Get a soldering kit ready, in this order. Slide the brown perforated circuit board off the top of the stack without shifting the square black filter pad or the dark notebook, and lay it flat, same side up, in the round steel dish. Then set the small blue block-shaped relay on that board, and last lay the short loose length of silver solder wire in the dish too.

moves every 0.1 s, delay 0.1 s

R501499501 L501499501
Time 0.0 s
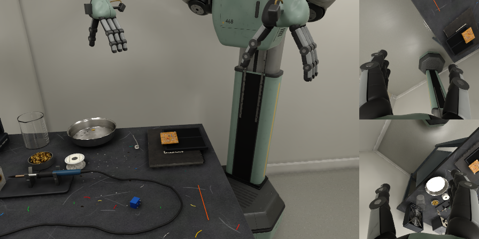C526 R435542486500600500579500439126t500425645i523574647m500574647r477574647e460460557 L555539397500600500421500561126t500576645i523426647m500426647r477426647e615459443

R501500501
R501503501e500505496 Le495503501
R501507501e501510497 Le494506502
R501511502e501513496 L500498502e493508504
R500513502e501516496 Le492509505
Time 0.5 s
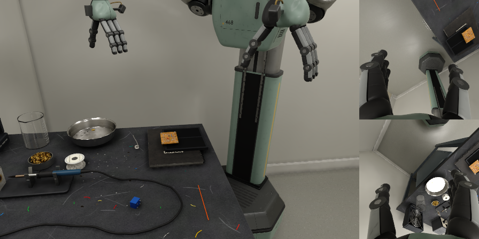C526 R435545486500600500579500439126t500425645i523574647m500574647r477574647e460463557 L555539397500600500421500561126t500576645i523426647m500426647r477426647e614461444

R500515501e501518496 Le491510506
R501517501e501519496 Le490511506
R501519501e501520496 Le489512507
R501518501e501521497 Le489513507
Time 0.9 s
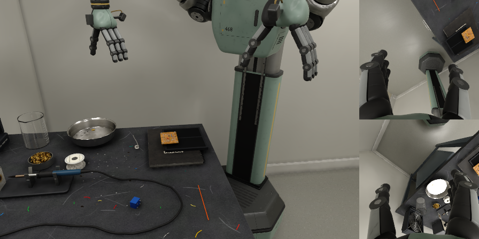C526 R435553486500600500579500439126t500425645i523574647m500574647r477574647e460471557 L555539397500600500421500561126t500576645i523426647m500426647r477426647e612465447

R501518501e501522497 Le487512509
R501517501e501520497 L501499501e487510510
R501515501e501517496 L501500501e487508509
R501512501e500514496 Le488507508
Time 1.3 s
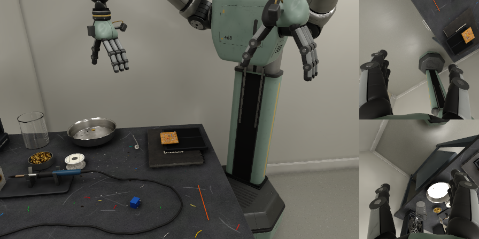C526 R435561486500600500579500439126t500425645i523574647m500574647r477574647e460479557 L555539397500600500421500561126t500576645i523426647m500426647r477426647e609469451

R501509501e500512497 Le490506506
R501505501e500508497
R501503501e501504497 L501500501
hold
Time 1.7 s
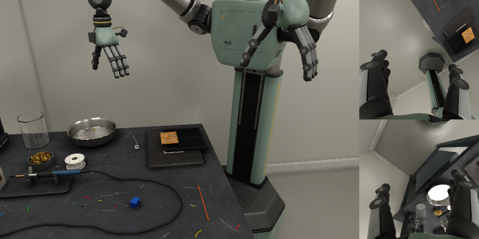C526 R435564486500600500579500439126t500425645i523574647m500574647r477574647e460482557 L555539397500600500421500561126t500576645i523426647m500426647r477426647e607470453

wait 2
Ri500502499r500502499
Ri500510496r500510496
Ri500517491r500517491
Ri500516491r500516491
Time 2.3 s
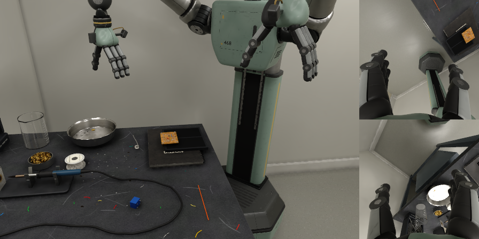C526 R435564486500600500579500439126t500425645i523579645m500574647r477579645e460482557 L555539397500600500421500561126t500576645i523426647m500426647r477426647e607470453

Ri500516490r500516490
Ri500515489r500515489
hold
hold
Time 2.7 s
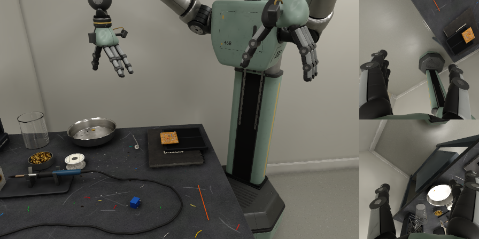C526 R435565486500600500579500439126t500424645i523599633m500574647r477599633e460482557 L555539397500600500421500561126t500576645i523426647m500426647r477426647e607470453

hold
R507502495500498500500t500504500m500497500
R514505487500495500500t500507500m500493500
R522508478500491499500t500510500m500490500
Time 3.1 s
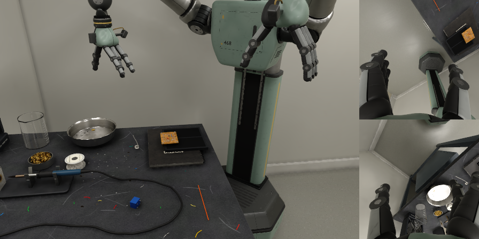C526 R437565484500600500581500441126t500426645i523602629m500572647r477602629e461483554 L555539397500600500421501561126t500576645i523426647m500426647r477426647e607470453

R529511472500489499500t500511500m500490500
R533513468499487499500t500509500m500490500
R534513466499487499500t500508500m500490500
R534513467499487499500t500506499m500489499
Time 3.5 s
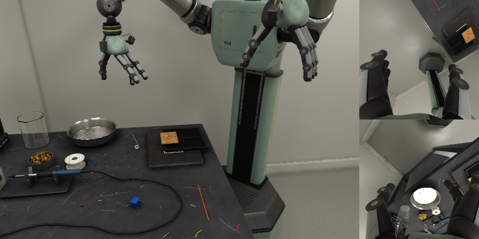C526 R449570471501600500590499456103t500438646i523602629m500559647r477602629e465486543 L555539397500600500421500561126t500576645i523426647m500426647r477426647e607470453

R534514467499486499500t500506499m500489499
R533514467499487499500t500506499m500489499e522510466
R533513467499487498500t500507500m500489495e525511465
R533512467499487498500t500508500m500491493e527513466
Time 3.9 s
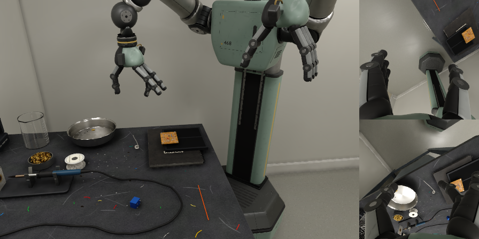C526 R464577456503600500597497475083t500445645i523602629m500546646r477602629e474489529 L555539397500600500421500561126t500576645i523426647m500426647r477426647e607470453

R533514467499487499500t500509500
R533514467499487499500t500509497m500497495
R533513467499487499500t500509493
R532513468499487499500t500509491
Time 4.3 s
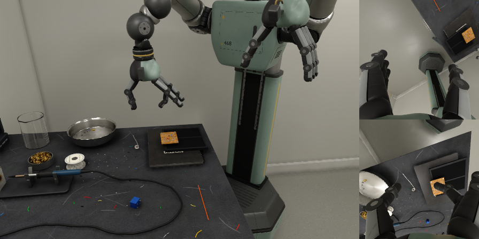C526 R479583440505600501600495495066t500454644i523602629m500538638r477602629e488497515 L555539397500600500421500561126t500576645i523426647m500426647r477426647e607470453

R531513470499488499500t500509501i500498502m500487497r500498502
R524515477499490499500t500499501i500501500m500500499r500501500
R515516486499493499500t500502497m500501500
R508517493t500509496i500497502m500490497r500497502
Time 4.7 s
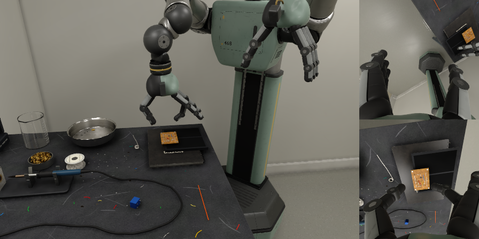C526 R491590428507600501599493512053t500461641i523603629m500532636r477603629e502507505 L555539397500600500421500561126t500576645i523426647m500426647r477426647e607470453

R502515498t500499497i500499500m500503501r500499500
R500509501t500498498i500502498r500502498
Ri500502498r500502498
R500500503
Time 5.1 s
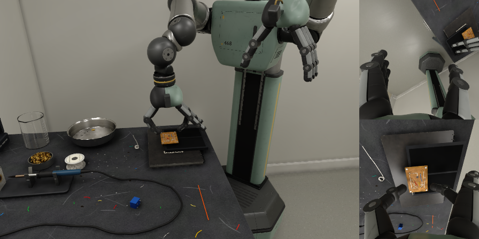C526 R492595426507600501599493513053t500463636i523599633m500534637r477599633e502510504 L555539397500600500421500561126t500576645i523426647m500426647r477426647e607470453

Ri500503498m500502500r500503498
Ri500505495r500505495
Ri500504496r500504496
Ri500503497r500503497
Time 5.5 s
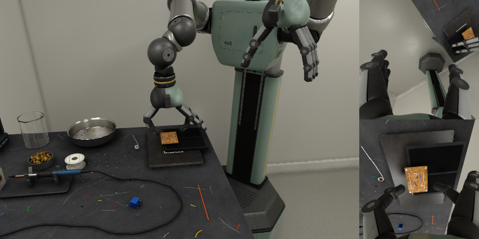C526 R492595426507600501599493513057t500462636i523600631m500537637r477600631e502510504 L555539397500600500421500561126t500576645i523426647m500426647r477426647e607470453

hold
R500498503
R500498505
hold
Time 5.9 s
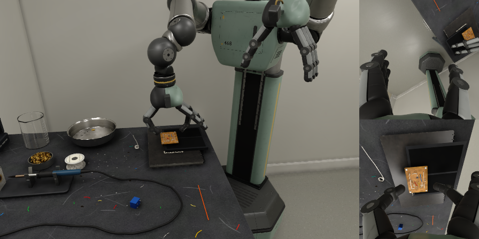C526 R492595427507600501599493513058t500462636i523602629m500537637r477602629e501509505 L555539397500600500421500561126t500576645i523426647m500426647r477426647e607470453

hold
hold
R500504502
R500508503
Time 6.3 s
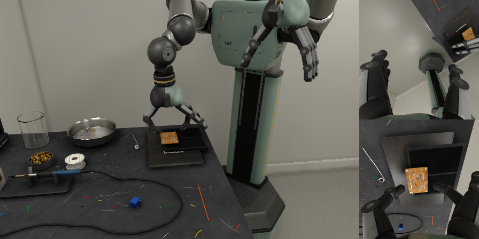C526 R492596427507600501599493513058t500462636i523602629m500537637r477602629e501509505 L555539397500600500421500561126t500576645i523426647m500426647r477426647e607470453

R500510504
R499509503
R499508503
R500506502
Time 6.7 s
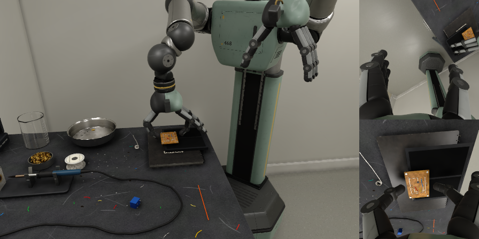C526 R492600427507600501599493513058t500462636i523602629m500537637r477602629e500512504 L555539397500600500421500561126t500576645i523426647m500426647r477426647e607470453

R500504502
hold
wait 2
R500500503t500503495m500497495
R500502503t500505493m500495493
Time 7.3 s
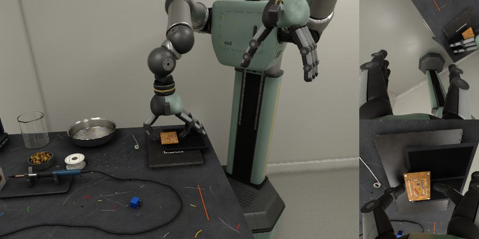C526 R492601427507600501599493513057t500462636i523602629m500537637r477602629e500512504 L555539397500600500421500561126t500576645i523426647m500426647r477426647e607470453

R500503502m500495494
R500502502m500495497
Rm500495499
Rm500501500
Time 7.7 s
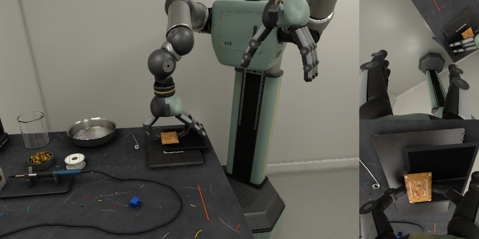C526 R492603427507600501599493513047t500466629i523602629m500531631r477602629e500513504 L555539397500600500421500561126t500576645i523426647m500426647r477426647e607470453

Rt500499505i500499501m500497499r500499501
Rt500501505i500495504m500494498r500495504
Rt500502504i500494505r500494505
R499499502t500505499i500494505m500493499r500494505
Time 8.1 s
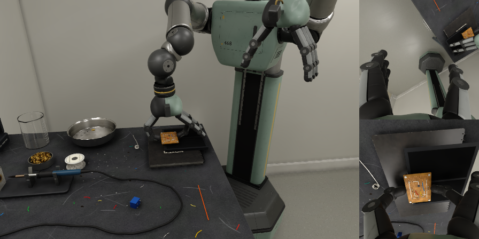C526 R492603427507600501599493513046t500465632i523600631m500529630r477600631e500513504 L555539397500600500421500561126t500576645i523426647m500426647r477426647e607470453

R494499502t500505496i500494505r500494505
R488499501499500500500i500493505m500496500r500493505
R482499500498500500500t500503497i500493505m500494498r500493505
R478498500497500501500i500493504m500493498r500493504
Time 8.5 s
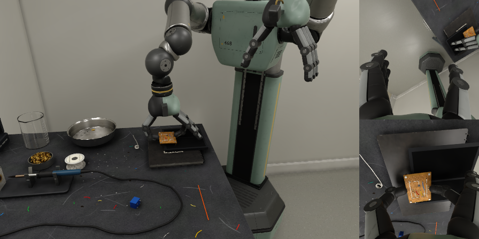C526 R488602427507600500599493513043t500468630i523592637m500528631r477592637e498514504 L555539397500600500421500561126t500576645i523426647m500426647r477426647e607470453

R478492500495500501500i500493504r500493504
R481486500494499502500t500503499i500493504r500493504
R484482502494495502500i500493504r500493504
R487481504495489503500i500493503r500493503e489492507
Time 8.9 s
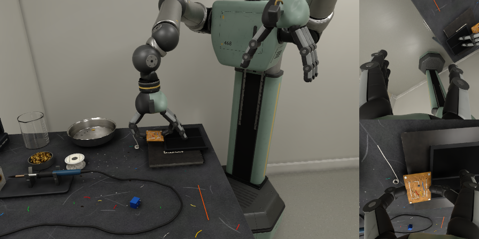C526 R479598426505600493599496515043t500467630i523584642m500527630r477584642e492509508 L555539397500600500421500561126t500576645i523426647m500426647r477426647e607470453

R487485505498482504500e498500501
R485491506501476505500e506504496
R484494506502474505500e508503495
R483495506502474505500e506503496
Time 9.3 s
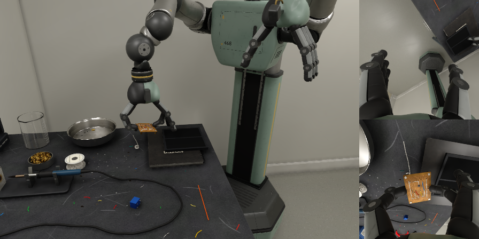C526 R473593427501600492590502543043t500467630i523578644m500527631r477578644e491508509 L555539397500600500421500561126t500576645i523426647m500426647r477426647e607470453

R483496507502473505500e505503497
R483497507502473505500e504505497
R483498507502474505500e501506498
R483498507501475504500e500506498
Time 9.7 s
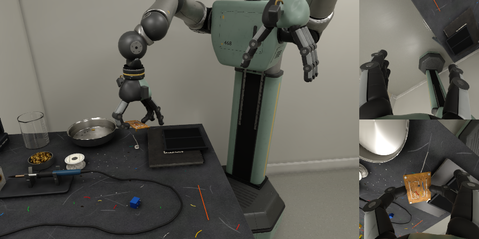C526 R465592429496600495565506575043t500467630i523578644m500527631r477578644e492508508 L555539397500600500421500561126t500576645i523426647m500426647r477426647e607470453

R482498507502474505500e499508498
R483498507502474505500e499508498
R483499507502474505500e498507499
R483498507502474505500e496504501
